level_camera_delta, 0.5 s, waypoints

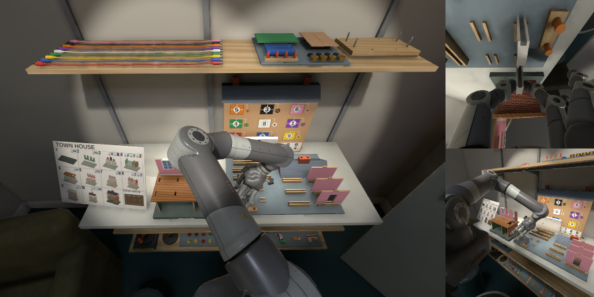R 58 805 543, -59 81 -6, 1 -7 -100, 6, tips 0 -17 175, 30 101 174, 0 12 177, -30 100 174. Base. Camera 890, 0 70 72, 100 0 0

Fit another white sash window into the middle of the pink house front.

R460392511499499501494t500513495i500494502m500480491r500495502 B500500500
